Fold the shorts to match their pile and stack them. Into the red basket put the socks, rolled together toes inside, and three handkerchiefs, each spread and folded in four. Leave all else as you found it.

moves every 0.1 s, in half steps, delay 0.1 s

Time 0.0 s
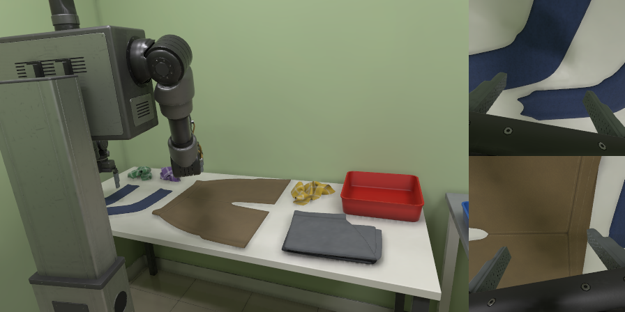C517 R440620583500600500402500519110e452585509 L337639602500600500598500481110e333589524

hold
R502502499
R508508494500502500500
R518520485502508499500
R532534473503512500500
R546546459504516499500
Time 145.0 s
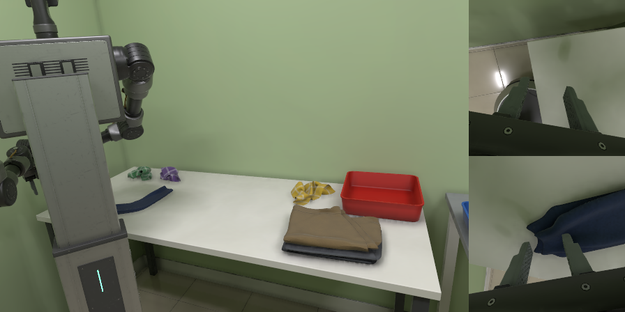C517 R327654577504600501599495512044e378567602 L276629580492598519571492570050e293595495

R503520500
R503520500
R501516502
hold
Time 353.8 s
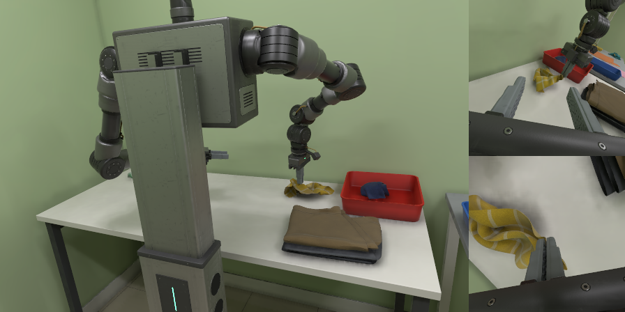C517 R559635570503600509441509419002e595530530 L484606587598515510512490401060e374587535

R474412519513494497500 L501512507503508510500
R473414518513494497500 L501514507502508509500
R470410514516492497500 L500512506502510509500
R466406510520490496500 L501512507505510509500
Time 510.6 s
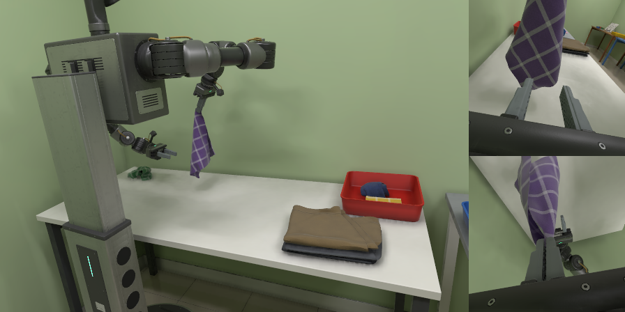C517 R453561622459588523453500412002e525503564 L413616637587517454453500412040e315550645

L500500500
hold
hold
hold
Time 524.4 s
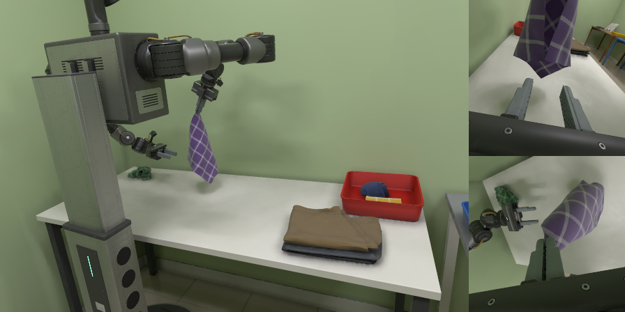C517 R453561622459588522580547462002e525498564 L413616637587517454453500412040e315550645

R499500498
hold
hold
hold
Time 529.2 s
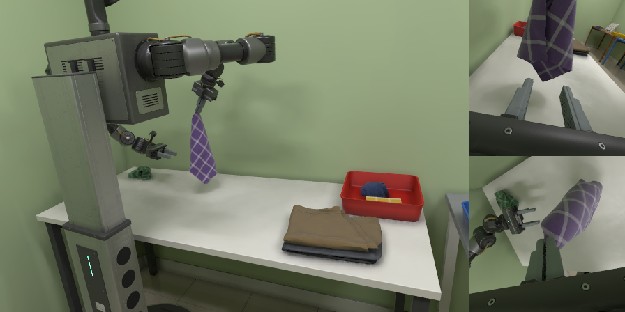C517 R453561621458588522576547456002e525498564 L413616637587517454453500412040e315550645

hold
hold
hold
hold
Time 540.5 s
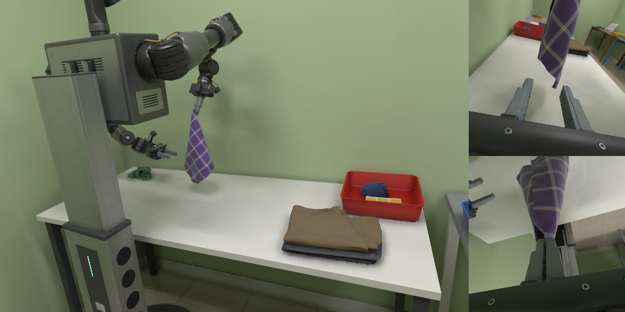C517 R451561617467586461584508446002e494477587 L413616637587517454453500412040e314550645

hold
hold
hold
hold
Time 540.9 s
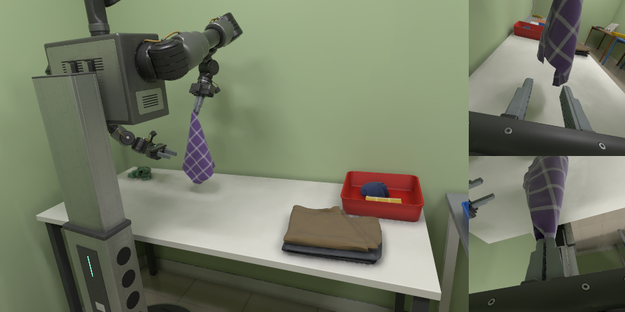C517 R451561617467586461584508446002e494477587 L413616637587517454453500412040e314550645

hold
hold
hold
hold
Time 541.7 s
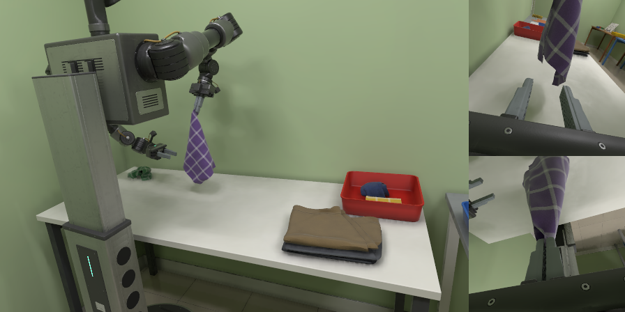C517 R451561617467586461584508446002e494477587 L413616637587517454453500412040e314550645

hold
hold
hold
hold
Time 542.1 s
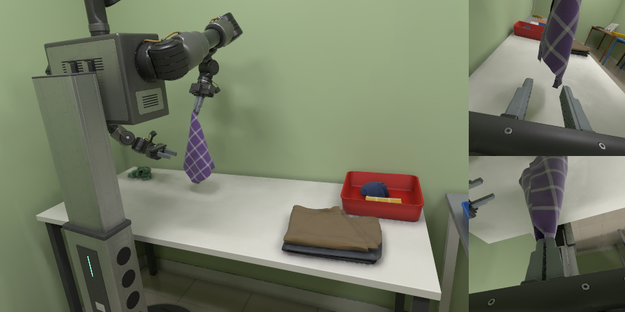C517 R451561617467586461584508446002e494477587 L413616637587517454453500412040e314550645

hold
hold
hold
hold
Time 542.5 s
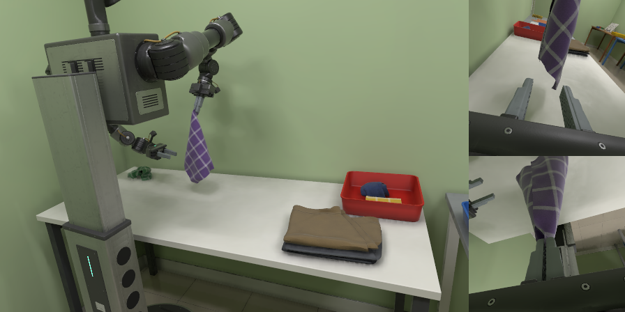C517 R451561617467586461584508446002e494477587 L413616637587517454453500412040e314550645

hold
hold
hold
hold
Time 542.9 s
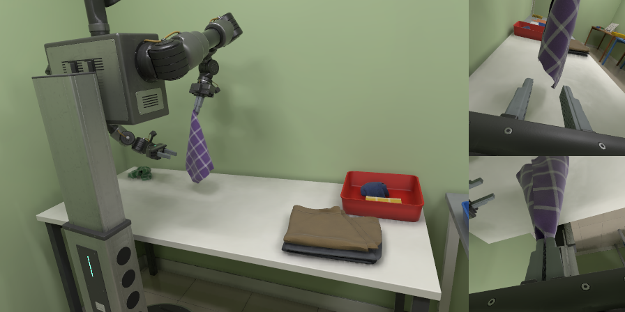C517 R451561617467586461584508446002e494477587 L413616637587517454453500412040e314550645

hold
hold
hold
hold
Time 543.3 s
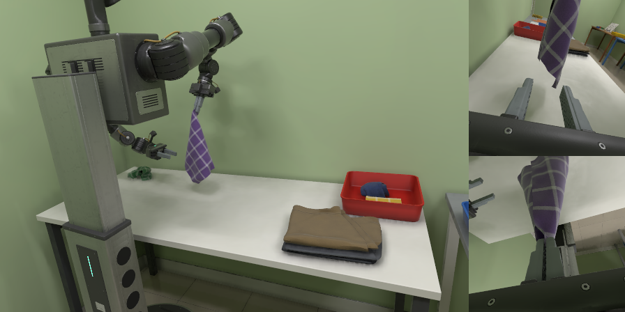C517 R451561617467586461584508446002e494477587 L413616637587517454453500412040e314550645

hold
hold
hold
hold
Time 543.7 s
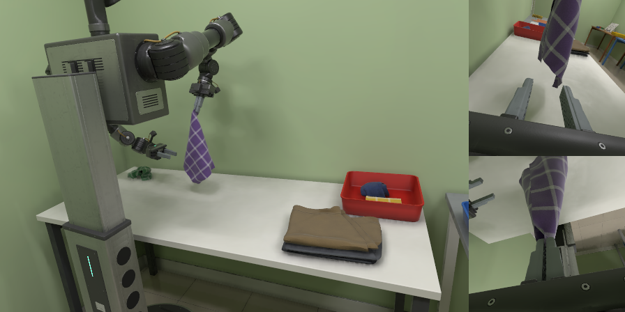C517 R451561617467586461584508446002e494477587 L413616637587517454453500412040e314550645

hold
hold
hold
hold
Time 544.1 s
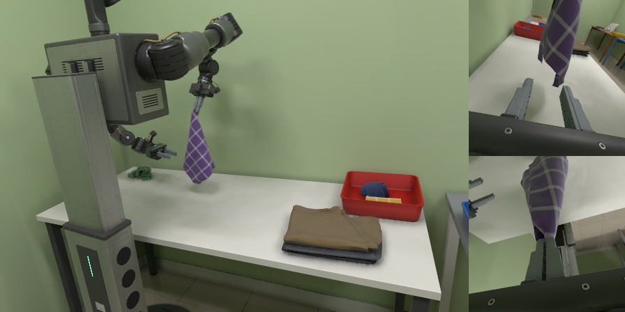C517 R451561617467586461584508446002e494477587 L413616637587517454453500412040e314550645

hold
hold
L515510493498496494486
L531518487495492488500
L539526481493490485500
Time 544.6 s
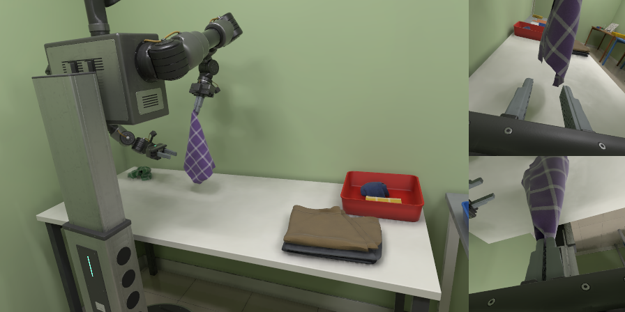C517 R451561617467586461584508446002e494477587 L414616637587516454454500411036e315551644

L540524482493490485500
L540526482491490484500
L543524482493490485500
L550516479495492491500
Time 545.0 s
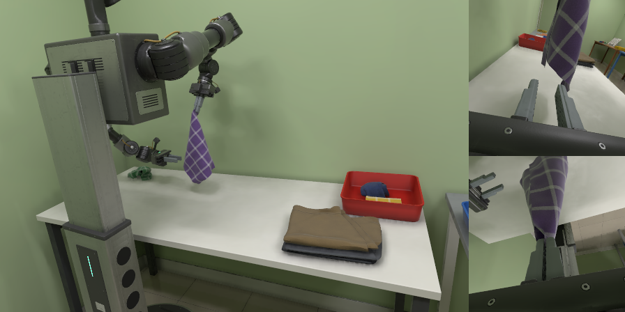C517 R451561617467586461584508446002e494477587 L423622633592503460460500408026e323566634

L562506474499496496500
L571500472
L568500472
L543500482
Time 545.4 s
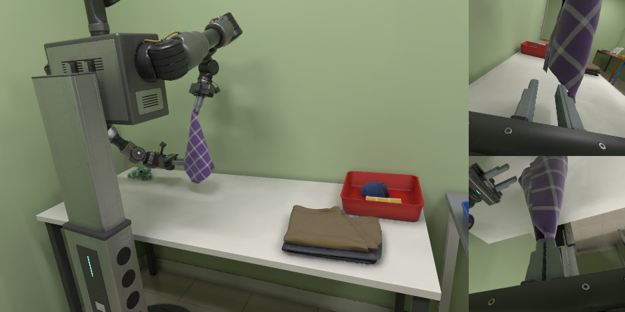C517 R450561617467586461584508446002e494477587 L433623628593500462462500407026e330570632

L518500493
hold
hold
hold
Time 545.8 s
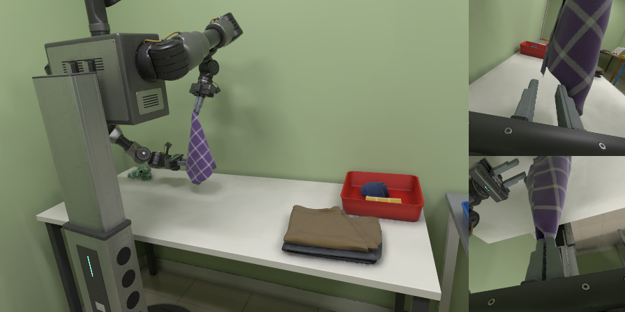C517 R451561617467586461584508446002e494477587 L439624626593500462462500407026e334571631

hold
hold
hold
hold
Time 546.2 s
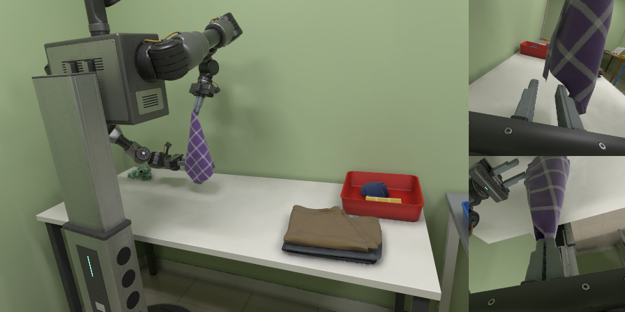C517 R451561617467586461584508446002e494477587 L439623626593500462462500407026e333571631

hold
hold
hold
hold
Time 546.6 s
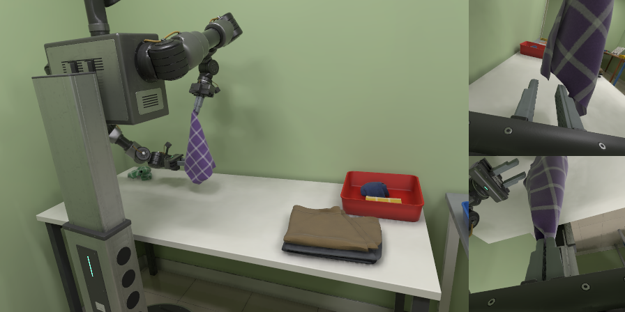C517 R451561617467586461584508446002e494477587 L438623626593500462462500407026e333571631

hold
hold
hold
hold
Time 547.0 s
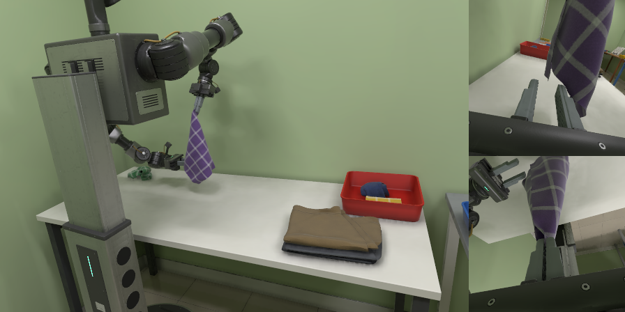C517 R451561617467586461584508446002e494477587 L439623626593500462462500407026e333571631

hold
hold
hold
hold
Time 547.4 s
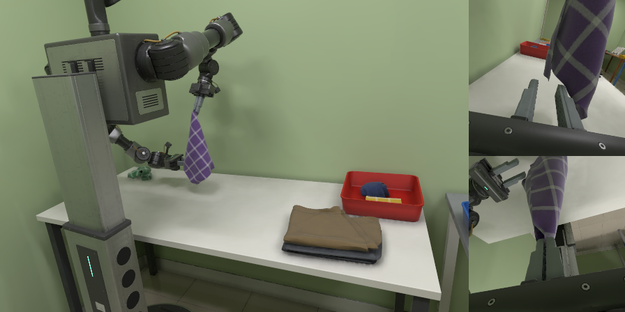C517 R451561617467586461584508446002e494477587 L439623626593500462462500407026e333571631

hold
hold
hold
hold
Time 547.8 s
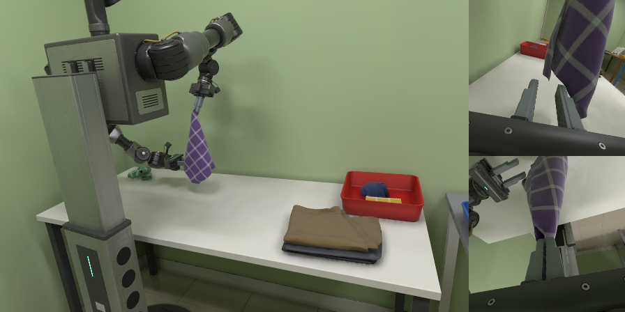C517 R451561617467586461584508446002e494477587 L439623626593500462462500407026e333571631

hold
hold
hold
hold
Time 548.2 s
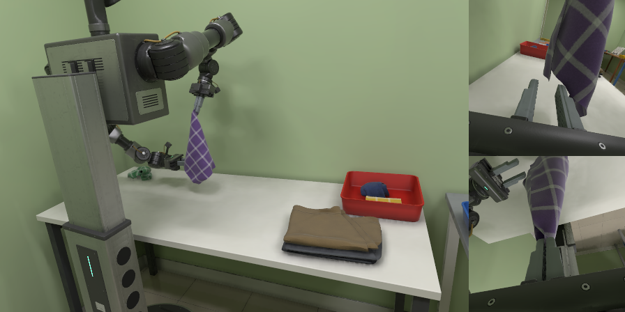C517 R451561617467586461584508446002e494477587 L439623626593500462462500407026e333571631

hold
hold
hold
hold
L515500493
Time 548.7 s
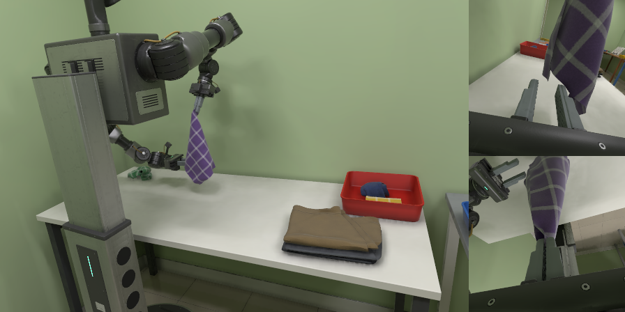C517 R451561617467586461584508446002e494477587 L439623626593500462462500407026e333571631

L529500488
L541498484
L540500485
L540500485
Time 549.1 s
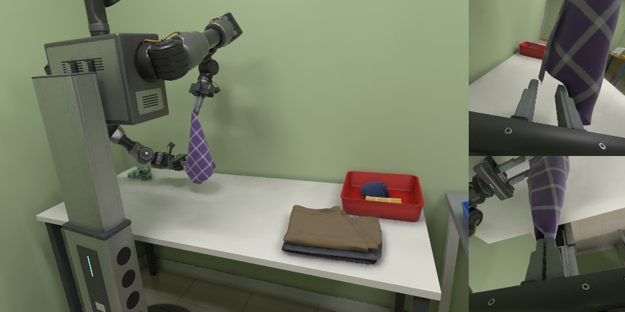C517 R451561617467586461584508446002e494477587 L445623624593500462462500407026e339572630

L537500485e535502494
L525500489
hold
hold
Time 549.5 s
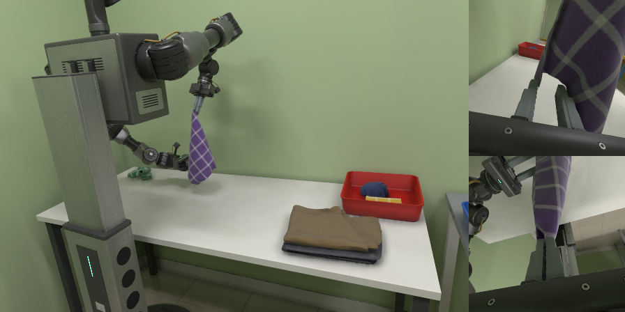C517 R451561617467586461584508446002e494477587 L450624622593500462462500407026e343572629

hold
hold
hold
L499500498
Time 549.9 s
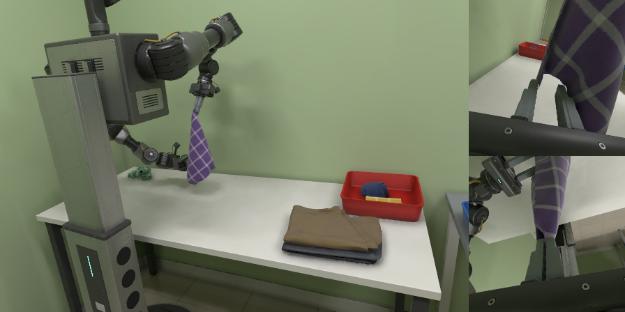C517 R451561617467586461584508446002e494477587 L450624622593500462462500407026e343572629

hold
hold
hold
hold
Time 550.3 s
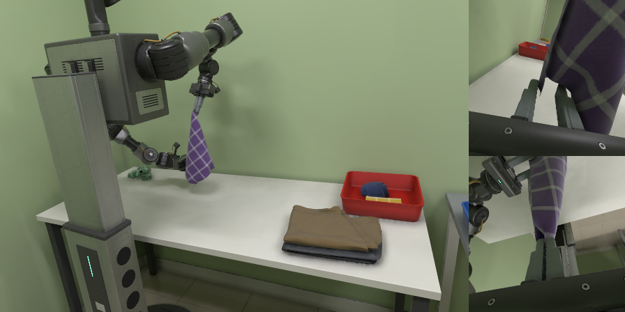C517 R451561617467586461584508446002e494477587 L450624622593500462462500407026e343572629

hold
hold
hold
hold
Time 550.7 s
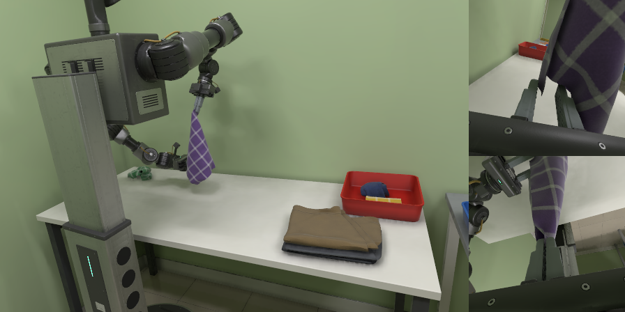C517 R451561617467586461584508446002e494477587 L450624622593500462462500407026e343572629

hold
hold
hold
hold
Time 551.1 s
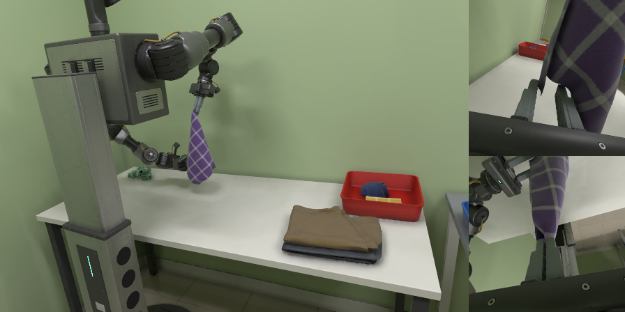C517 R451561617467586461584508446002e494477587 L450624622593500462462500407026e343572629

hold
hold
hold
hold
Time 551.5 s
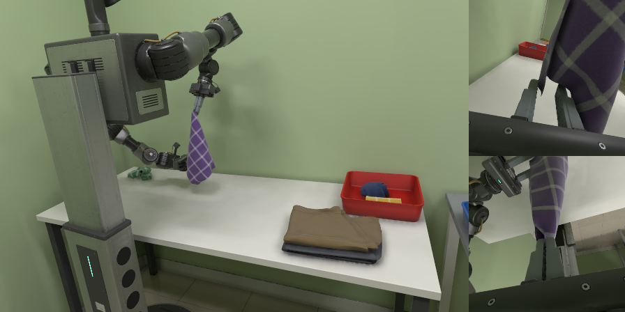C517 R451561617467586461584508446002e494477587 L450624622593500462462500407026e343572629

hold
hold
hold
hold
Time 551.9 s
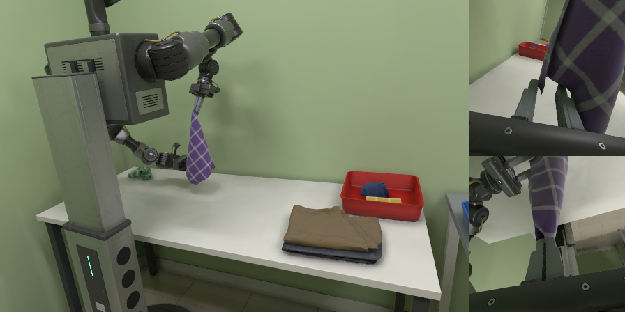C517 R451561617467586461584508446002e494477587 L450624622593500462462500407026e343572629

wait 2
L501500502500500500474
L504502502
L505502503
L505502503
hold
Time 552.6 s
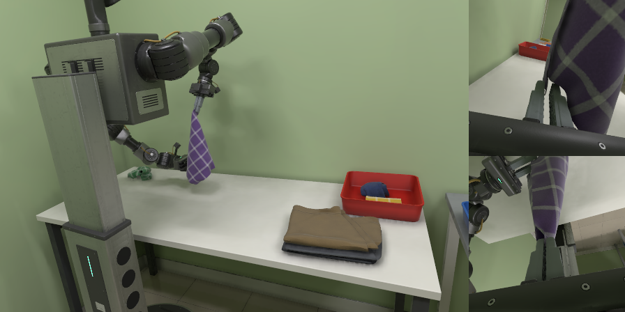C517 R451561617467586461584508446002e494477587 L451624622593500462462500407002e344573628

hold
hold
hold
hold
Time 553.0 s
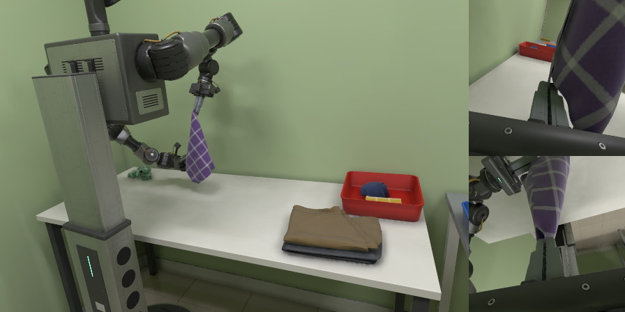C517 R451561617467586461584508446002e494477587 L451624622593500462462500407002e345573628

hold
hold
hold
hold
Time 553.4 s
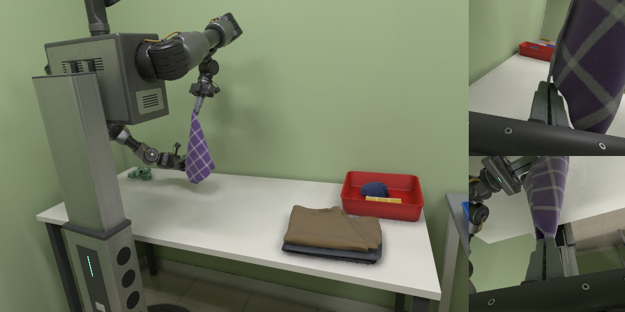C517 R451561617467586461584508446002e494477587 L451624622593500462462500407002e344573628

hold
R504498492506490500500 L486490502504500507500
R508498485513480503500 L471482506506500513500
R510496481518476503500 L458474509508502519500
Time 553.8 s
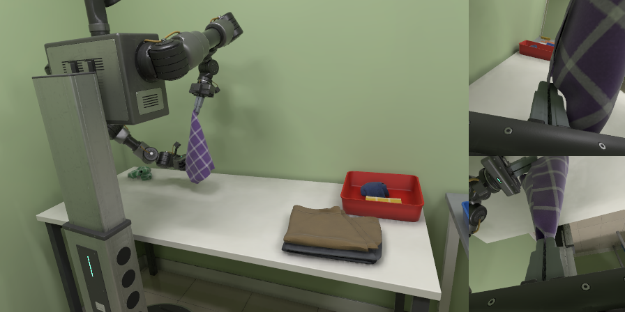C517 R451561616469587463587510452002e495476585 L449622623593505463463500407002e340569633

R509494482519476505500 L457476508508504519500
R510494484519474505500 L458476509510502518500
R510496484518474503500 L460478508510502518500
R511496483518474503500 L461476507507502518500
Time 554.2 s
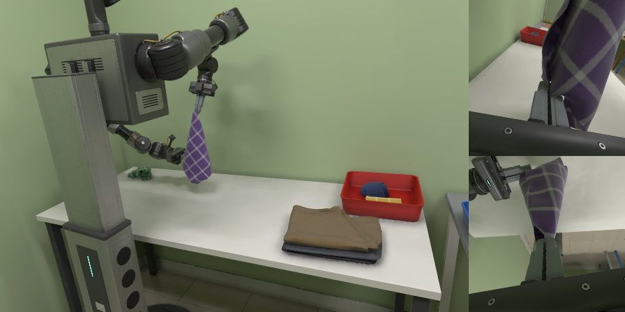C517 R453560613473591469594518469002e501473581 L440618625591519462462501408002e330559642

R509496482518474503500 L462476508507504518500
R510496484519474505500 L461478507508504519500e471442534
R509496482519474505500 L461476507510502518500e472440532
R507500484519474505500 L461474507510502518500
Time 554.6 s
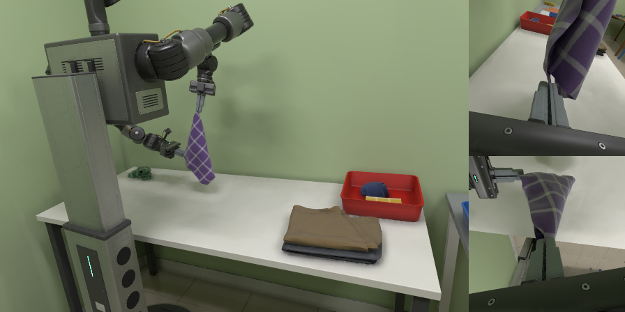C517 R455559610475594476597522486002e505471578 L433614626587530462460501408002e325551647

R507504484519474505500 L461472507508502519500
R506506485521472503500 L461470507510502521500
R507506484521472503500 L461470507510502521500
R506506485521472503500 L461470507510504521500
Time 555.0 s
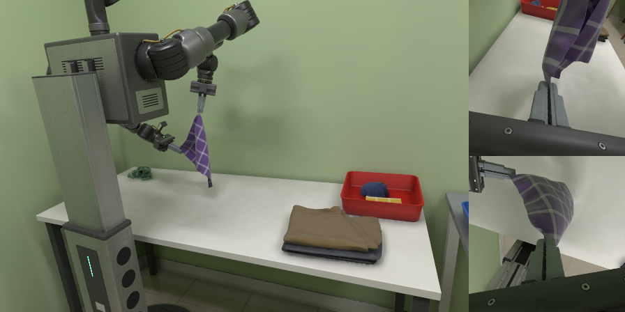C517 R456560606476596486596525511002e511469572 L425608627581546464459502409002e317537653

R507508484519472505500 L461468507510504521500
R504510486519472505500 L464468504510502521500
R503514487519472505500e520504480 L467470501508502519500
R501516489521474503500e519506482 L470470502508502519500
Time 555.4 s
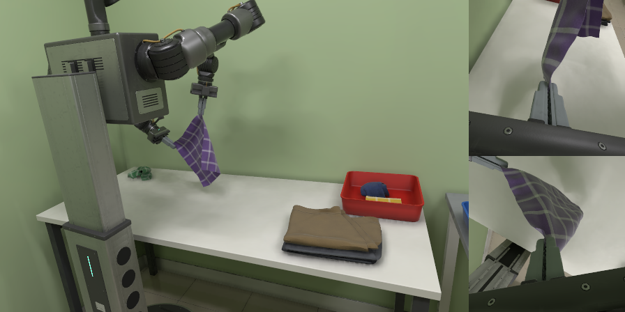C517 R457562604476597493592525530002e515470568 L418602628575557466458502409002e314528655

R499518490521474503500e517508483 L470470502508504519500
R498518488519474505500 L470468502508502519500
R500518487518474503500 L470468502508502519500
R501516489518474503500 L470468502508502519500
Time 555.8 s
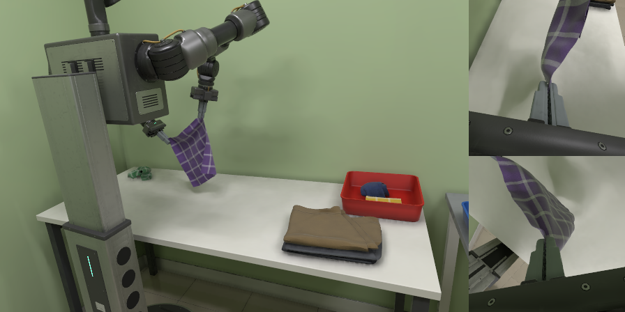C517 R457566601473596503583521551002e520472564 L411595629565569469456501410002e311517657

R499518490521472503500 L470468502510504521500e505446509
R495520491519472505500 L473470499510502521500e511444509
R494524492519474505500 L476468497508502519500e518444509
R492526494519474505500 L478468495508502519500e522448508
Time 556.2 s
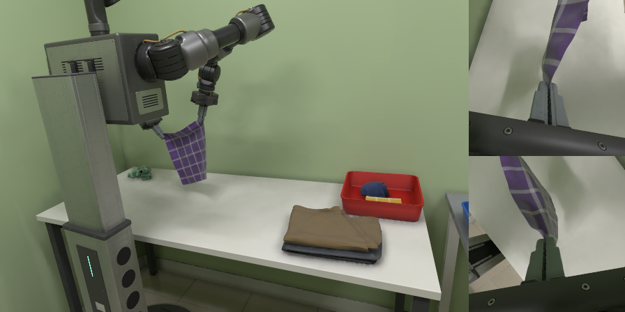C517 R457569600470595509573516566002e523475562 L406590629556578473455501411002e312509658

R492526494519474505500 L478466495508504519500
R491524495521474503500 L479466497508502519500
R491526495520474502500 L479468497508502519500
R491526495521474503500 L478468495510502521500
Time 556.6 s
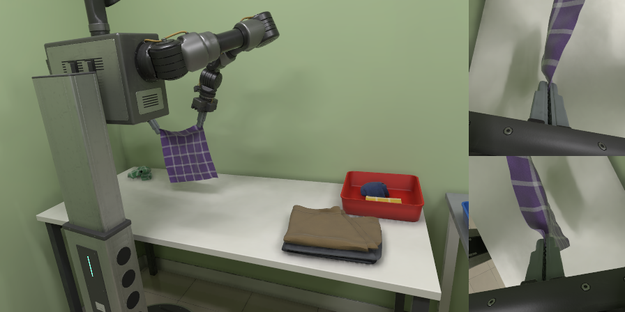C517 R455575599465592517558506581002e527483559 L401583628544587477454500411002e317496660

R492524494518474503500 L479468497508502519500
R496514495513484503500 L487478497506502513500
hold
hold
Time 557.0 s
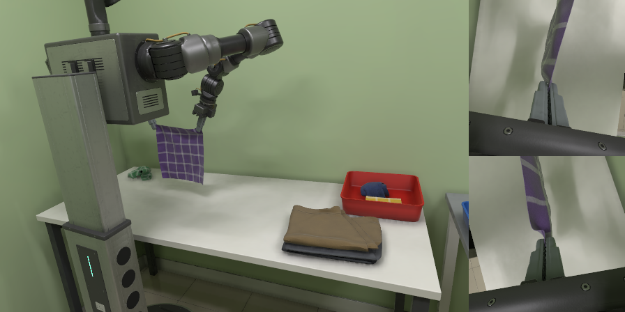C517 R454578598462590521548500588002e529488557 L399578627536592481453500412002e320489660

hold
hold
hold
hold
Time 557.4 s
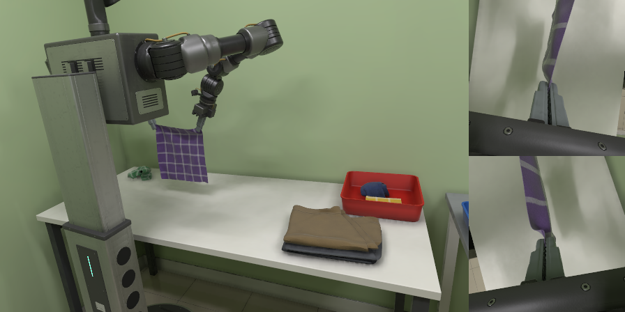C517 R453578598462590521548500588002e530489557 L398578628535592481453500412002e321489660

hold
hold
hold
hold
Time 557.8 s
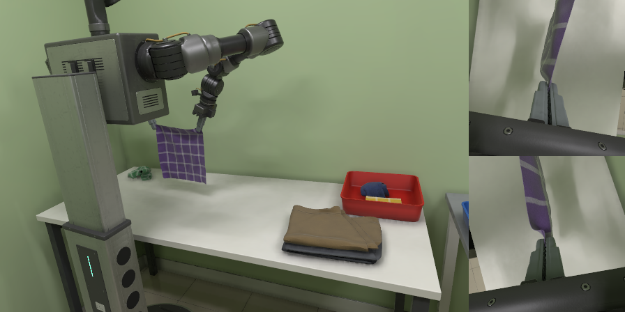C517 R454578598462590521548500588002e530489557 L399578628535592481453500412002e321489660

hold
hold
hold
hold
